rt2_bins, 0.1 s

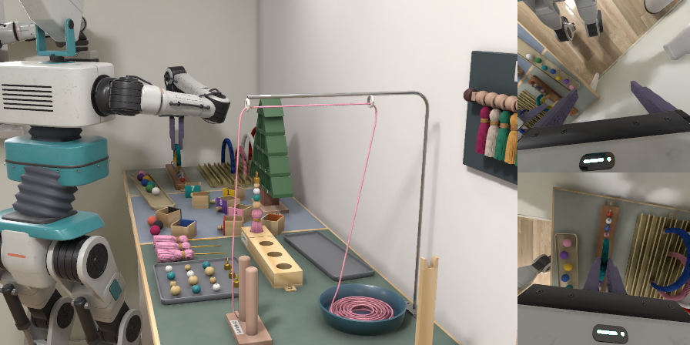R 533 -132 117, 11 8 -99, 57 -82 0, 15. L 420 180 289, 0 0 -100, 0 100 0, 128. Base. Camera -1427 -1182 548, 91 34 -23, 35 -94 0

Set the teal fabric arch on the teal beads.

0 128 128 128 128 128 128 205 128 128 128 128 128 128 0 128 128 128
